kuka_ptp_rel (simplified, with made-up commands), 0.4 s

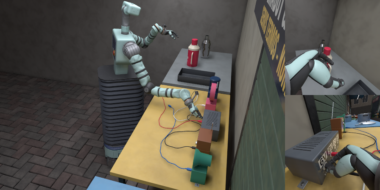R joints 21 19 43 76 -20 -62 128, 436 -693 43, 67 -42 -62, -53 -85 0, 1, tips 9 30 104, 13 49 106, 5 38 53. L joints 48 38 -18 131 60 -121 154, 515 148 351, 60 -60 -53, -71 -71 -1, 32, tips 13 -9 104, 12 -70 105, 5 -37 62. Torso joints 284. Base. Camera -269 -2040 1033, 18 85 -49, 98 -21 1

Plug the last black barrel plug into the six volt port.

R: PTP_REL {A1 -1.97, A2 -1.25, A3 0.75, A4 3.92, A5 1.74, A6 -0.96, A7 -1.60}
R: GRIP(0.1)
R: SET_thumb({thumb_x -3.1, thumb_y -9.7, thumb_z 7.3})
R: SET_index({index_x -2.2, index_y 8.5, index_z 7.9})
L: PTP_REL {A1 -0.09, A2 0.09, A3 0.21, A4 0.46, A5 0.34, A6 -0.42, A7 0.28}
L: GRIP(31.7)
SET_base({forward 0.1, left 0.0, turn_left 0.06})
